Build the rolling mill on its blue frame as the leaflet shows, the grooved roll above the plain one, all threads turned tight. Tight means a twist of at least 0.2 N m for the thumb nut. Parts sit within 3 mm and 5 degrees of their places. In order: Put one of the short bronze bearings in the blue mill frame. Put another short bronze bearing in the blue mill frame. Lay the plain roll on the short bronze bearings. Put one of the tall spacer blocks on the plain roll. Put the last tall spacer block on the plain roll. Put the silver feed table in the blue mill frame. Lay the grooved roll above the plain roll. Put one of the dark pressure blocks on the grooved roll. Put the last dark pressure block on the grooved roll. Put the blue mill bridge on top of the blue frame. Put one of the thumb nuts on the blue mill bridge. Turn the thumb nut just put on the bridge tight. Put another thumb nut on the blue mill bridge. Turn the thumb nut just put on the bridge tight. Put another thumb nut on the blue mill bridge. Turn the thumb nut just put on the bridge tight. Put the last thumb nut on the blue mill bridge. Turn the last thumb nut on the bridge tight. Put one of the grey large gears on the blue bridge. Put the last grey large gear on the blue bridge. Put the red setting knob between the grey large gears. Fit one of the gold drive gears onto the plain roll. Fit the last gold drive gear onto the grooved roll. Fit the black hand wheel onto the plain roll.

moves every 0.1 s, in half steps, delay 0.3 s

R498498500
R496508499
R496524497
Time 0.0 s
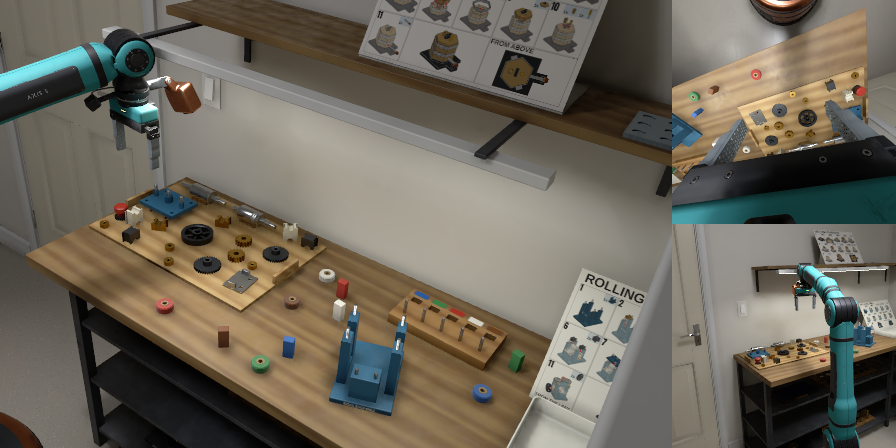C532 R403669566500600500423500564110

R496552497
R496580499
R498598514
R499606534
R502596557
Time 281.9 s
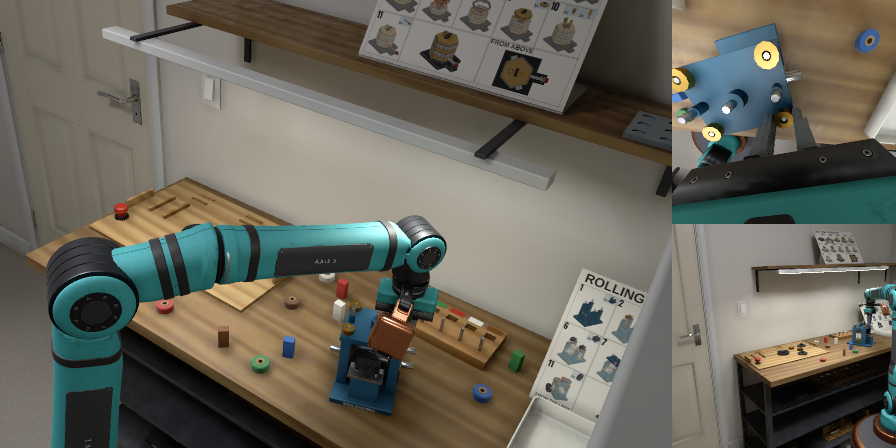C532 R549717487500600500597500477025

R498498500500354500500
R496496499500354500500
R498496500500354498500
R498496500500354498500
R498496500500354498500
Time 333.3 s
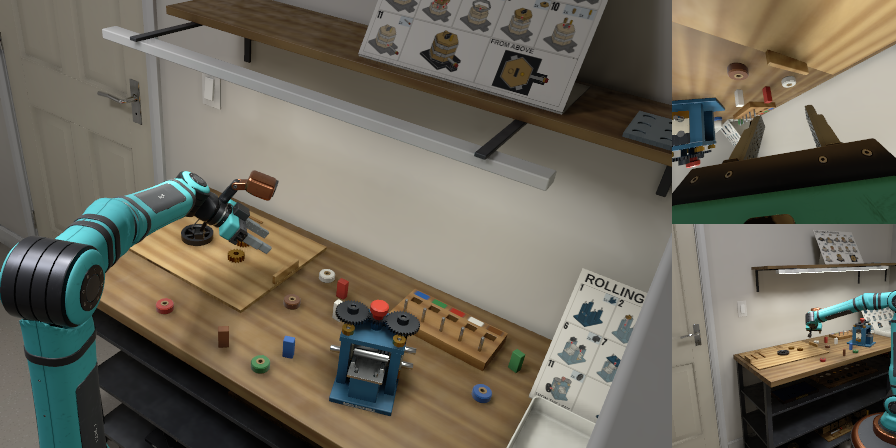C532 R474725576580559515481500598058

R449558555
R472550528
R491534509
hold
hold
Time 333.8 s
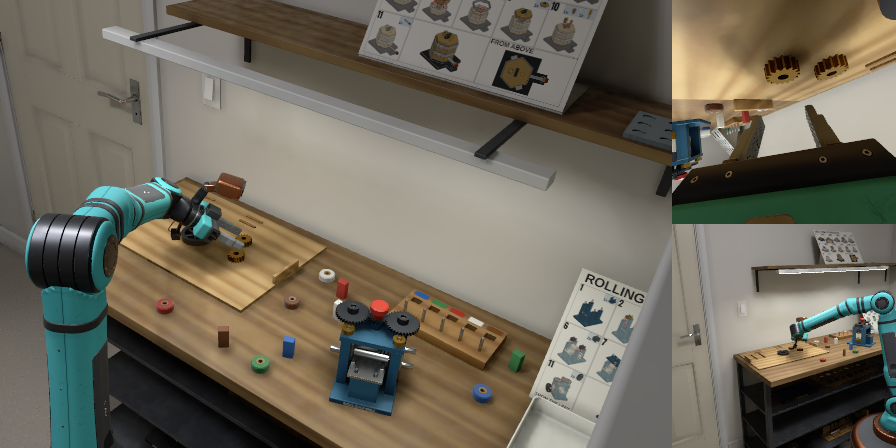C532 R456738596581556517479501598058

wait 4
R501498496
R503496494
hold
hold
hold
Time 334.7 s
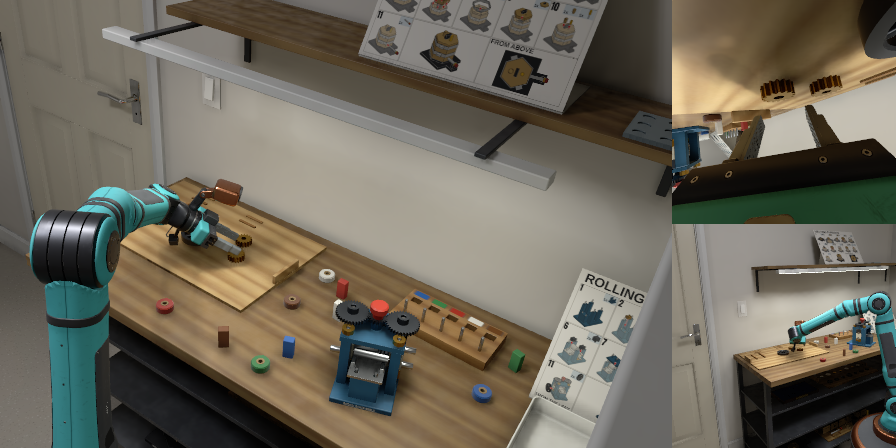C532 R455743598581556518478500598058

R500498498
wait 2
R500512498
R500530498
R502542498
R503542496
R501528496
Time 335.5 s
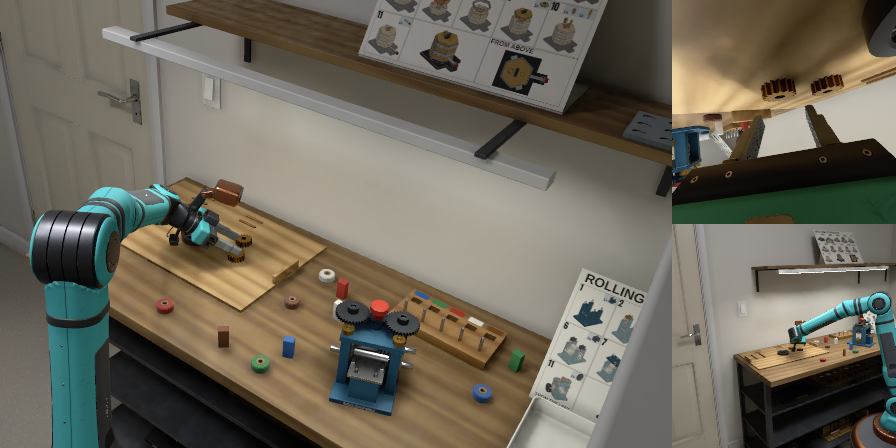C532 R455743597581556518478500598058

R501512496502500500460
R498502498502500500460
R500498498500500500460
R500498498500500500490
R500498498500500502490
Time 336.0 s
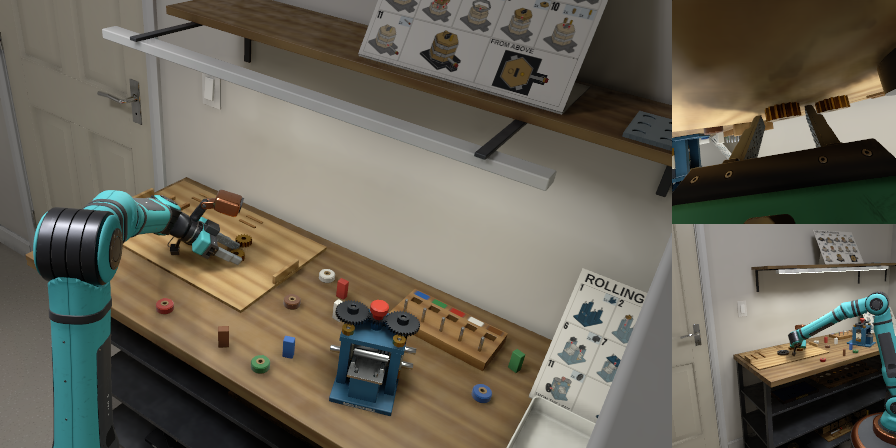C532 R455750597581556518478500598048

R500484498500500502490
R503466496
R520450485501498506500
R545442468500498512500
R581450447501496522500
R608460429499496532500
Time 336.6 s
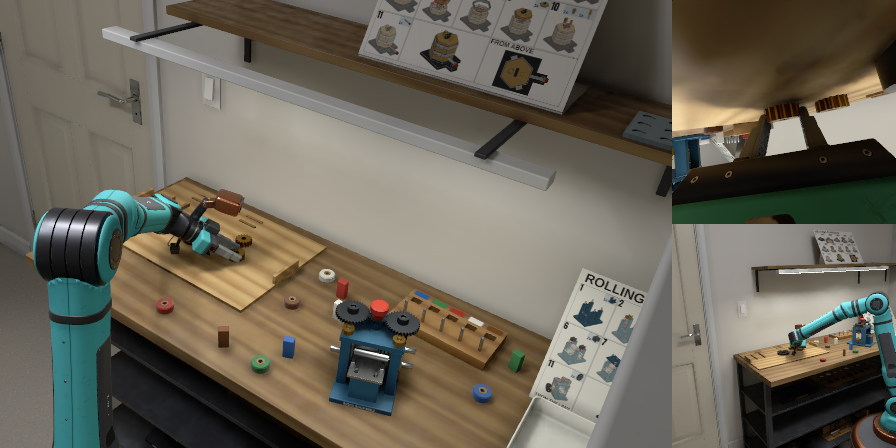C532 R455749597581556517479500598040

R625470418500494538500
R632472413502496541500
R635472411502496541500
R637472411502496539500
R637472411502496539500
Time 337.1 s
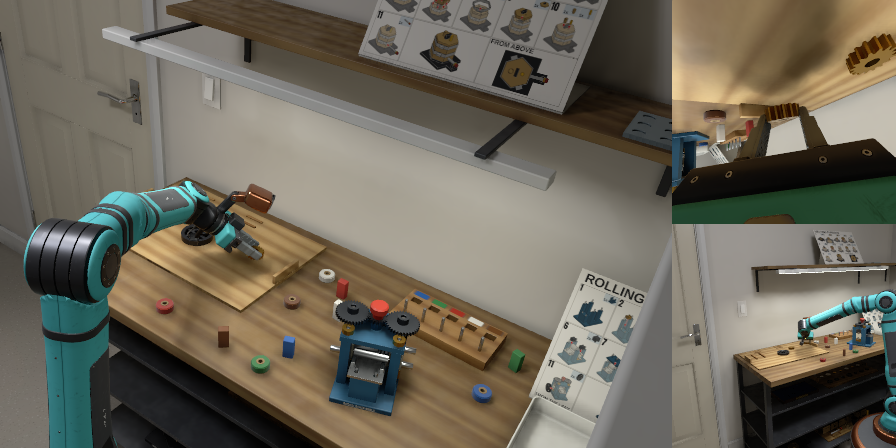C532 R471741587570569519476497597040

R637472411504498539500
R635470411504498541500
R635470409504498541500
R633472409502500541500
R633476409502500541500
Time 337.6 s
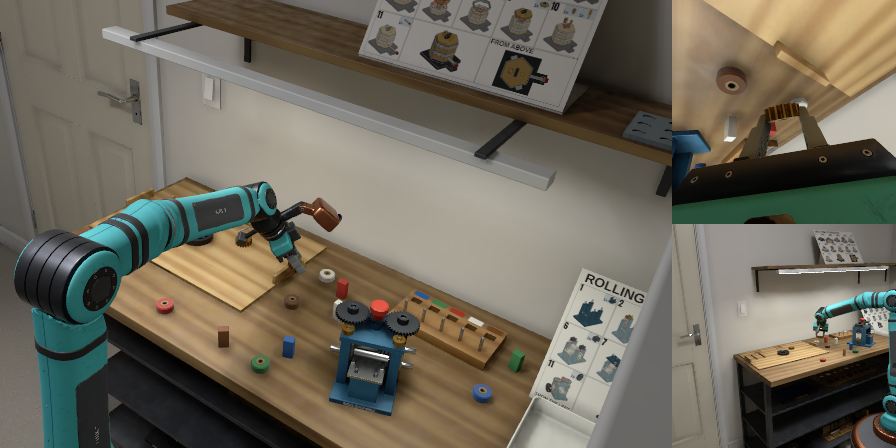C532 R499736570546586521475489596040

R631480406500502542500
R630482402500502542500
R628484400498502542500
R627486396496502544500
R623492391496506544500
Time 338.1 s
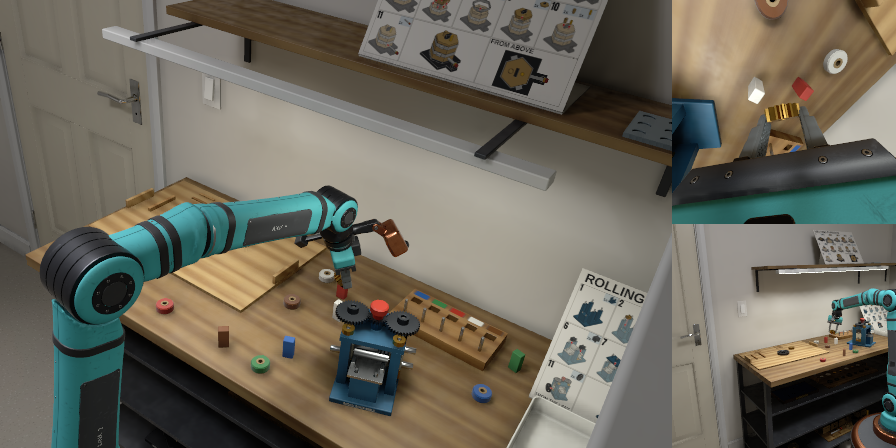C532 R527731552518596523480481596040

R616498386495510546500
R600508373499514546500
R581516364503518549500
R558524355506522552500
R538528352510522552500
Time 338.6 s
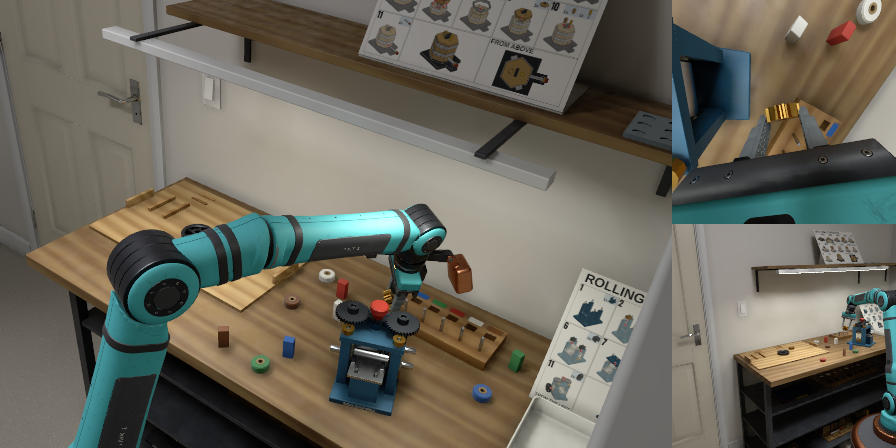C532 R553730531488597521490478597040

R525532362513522546500
R516534381512520540500
R504540420508514527500
R494542457504508515500
R490534484
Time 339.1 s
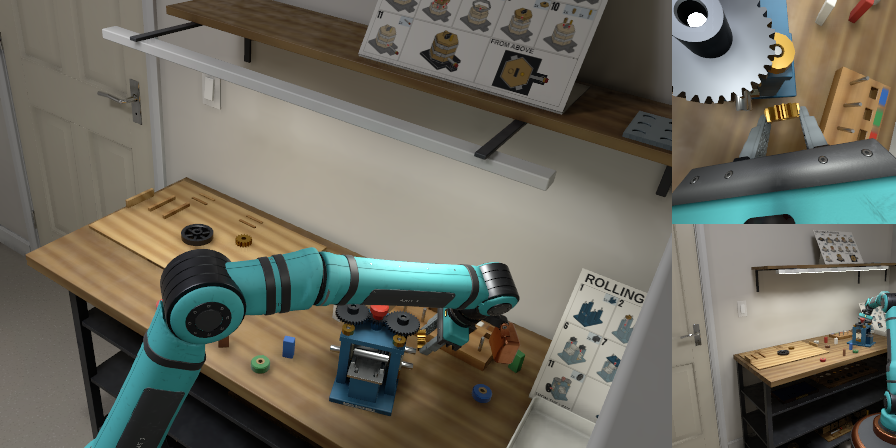C532 R566735503459586530512472595040

hold
hold
hold
hold
hold
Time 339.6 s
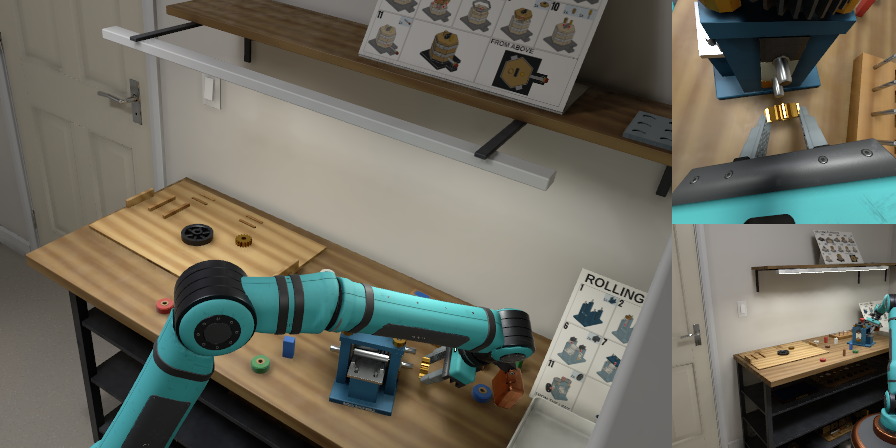C532 R567742493451579536522471593040

hold
hold
R496496501
hold
hold
R496498501
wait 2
R486496502502500500500
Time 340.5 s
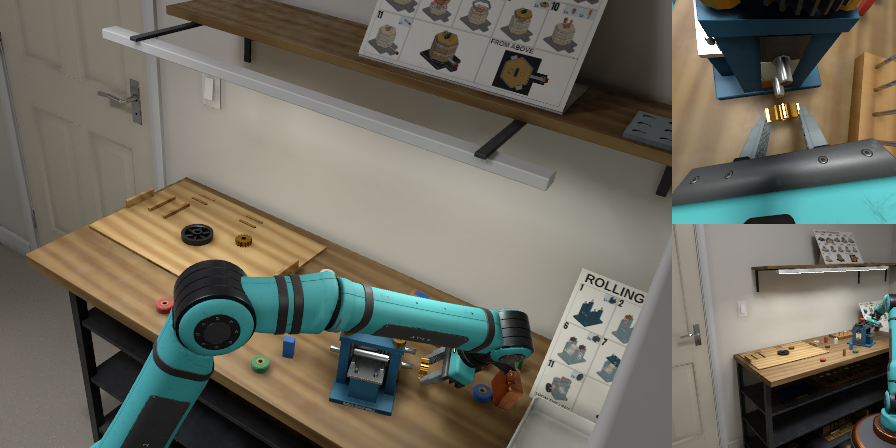C532 R567742493451580536522471593040

R477494505
R471494506
R473494506
R471496506
R469496507
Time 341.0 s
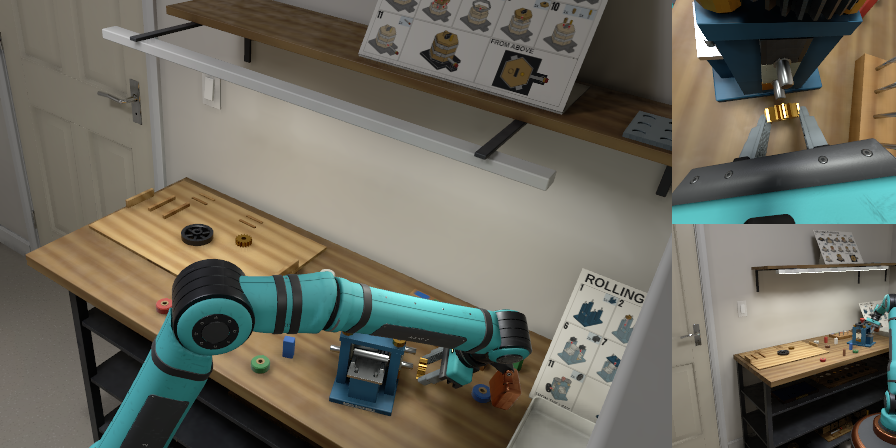C532 R565743493451579537522470593040

R469496507
R471496506
hold
R490496502
hold
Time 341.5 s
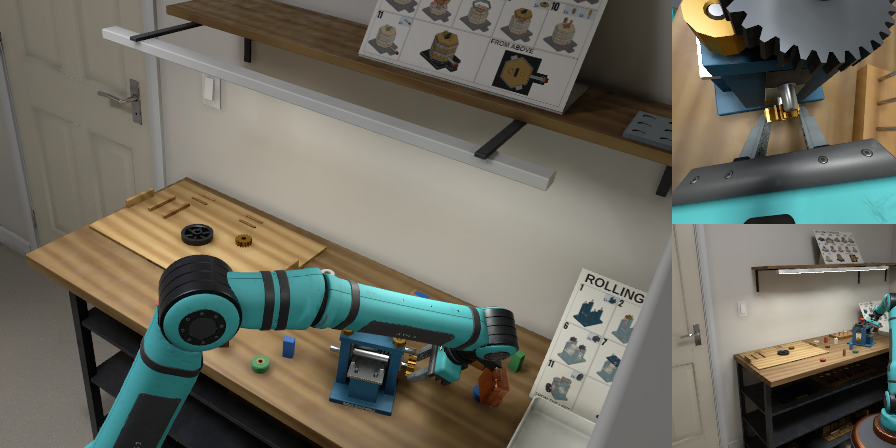C532 R559742494451579537522470593040

hold
hold
R496496499500500500510
hold
hold
R498498500
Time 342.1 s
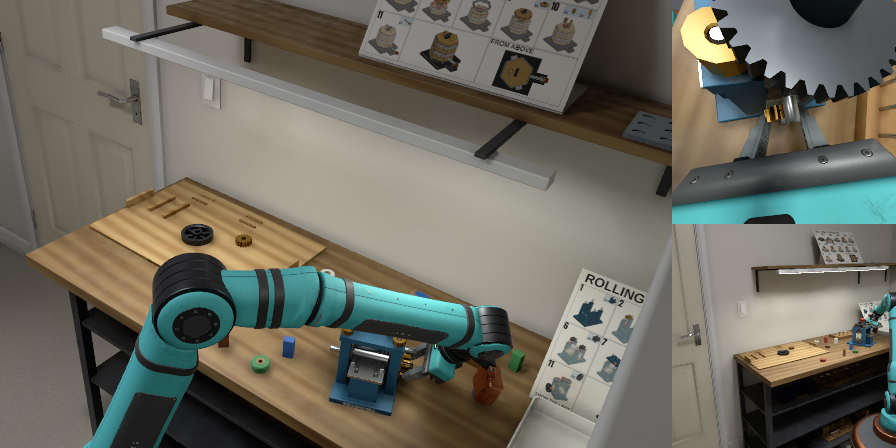C532 R557743495451579537522470593040

R504490499
R517476494
R531452495499494496500
R541426494495484491500
R539402510489472482500
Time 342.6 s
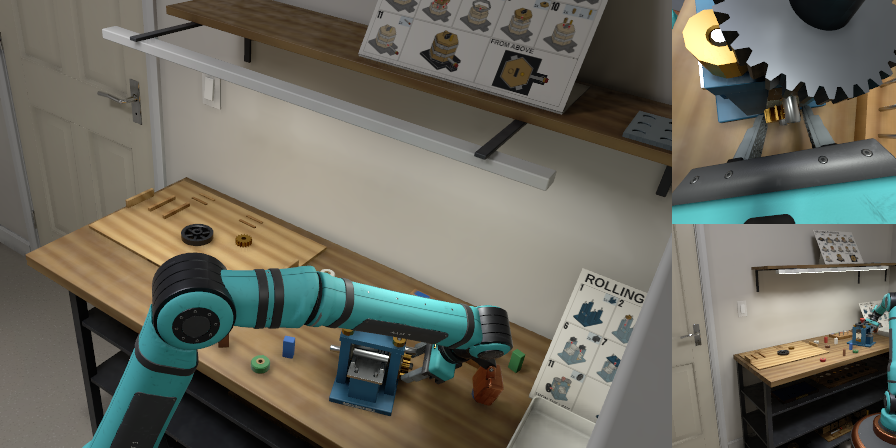C532 R557742495451579537522470593050

R529384535482458469500
R508390572480452461508
R480412608482454457500
R454442633486462457500
R434464642490470456500
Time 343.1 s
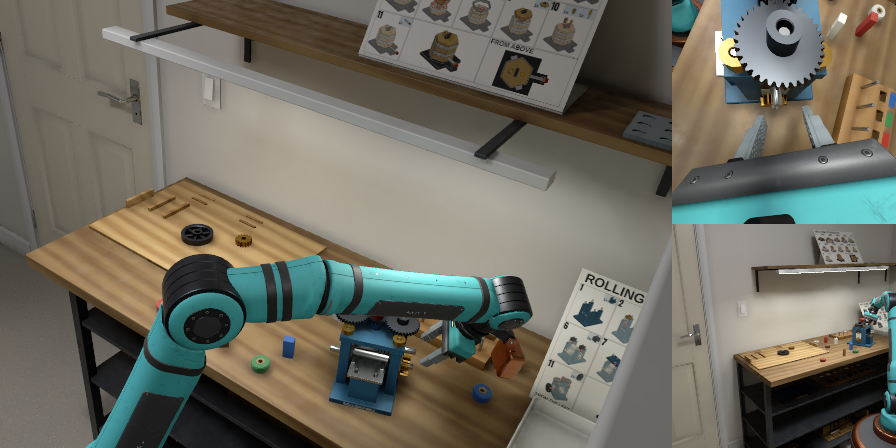C532 R565728496454585527507474596050

R418480642494476457500
R403494635498482457500
R392506629502486458500
R384514624506490460500
R381516622506490460500
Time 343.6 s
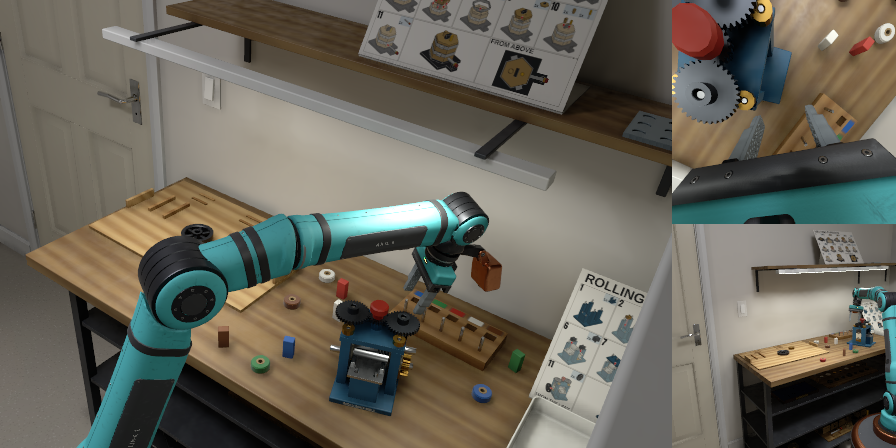C532 R557716521478597507475487596058

R381520620508492461500
R379520620508492461500
R379522618510494461500
R377522617510492463500
R377526617512492463500
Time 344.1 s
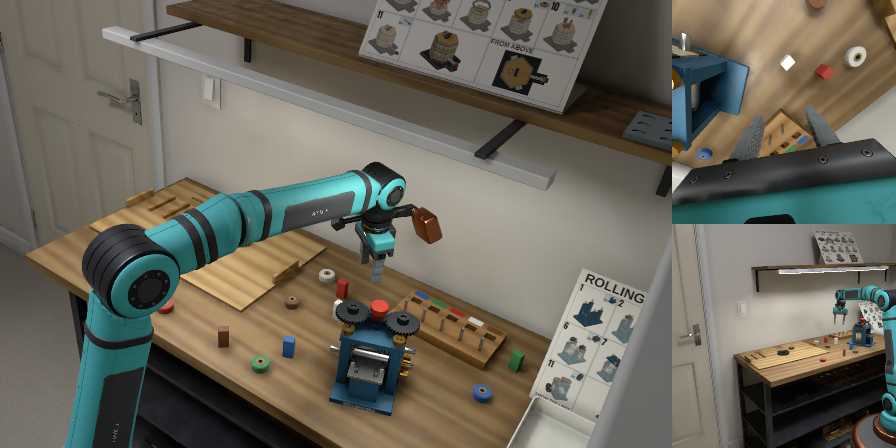C532 R534718546505600508463494593058

R375526617513490466500
R374530615515490466500
R374530615515490468500
R372534612517488470500
R372534612517486470500
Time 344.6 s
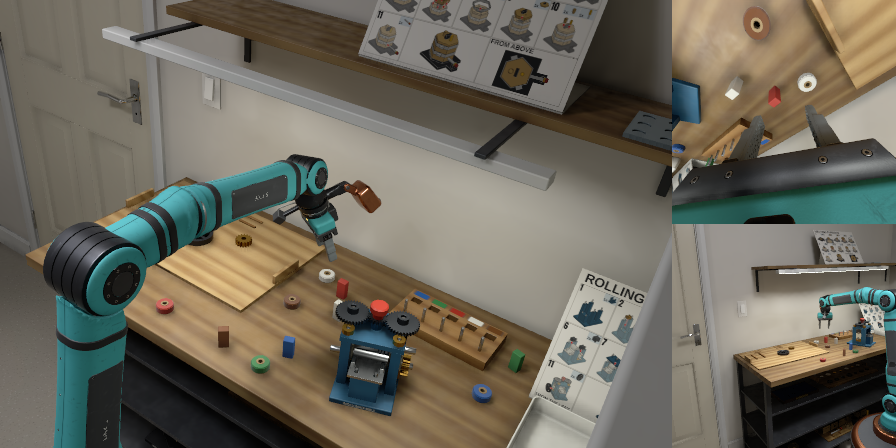C532 R510723570531594515457500590058

R370536610516486472500
R370538610518486472500
R370538610518486474500
R377540605518486476500
R389540593517486478500
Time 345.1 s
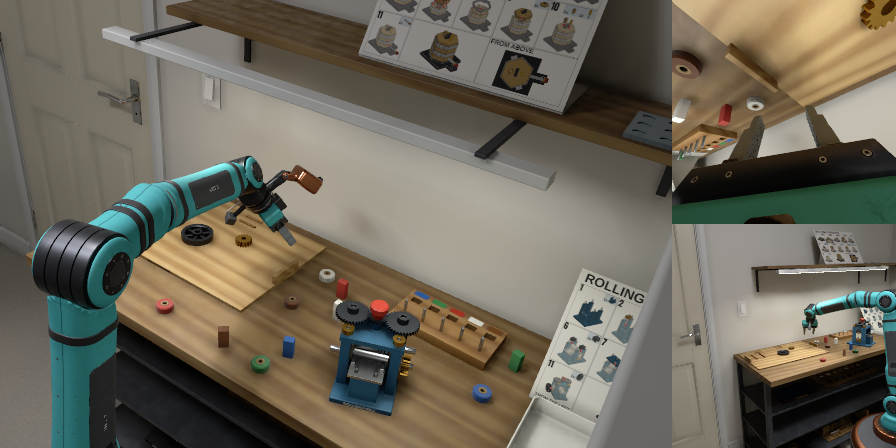C532 R484730593550582528450501587058

R415544570515488484500
R449546543
R477540519
R493526505
hold
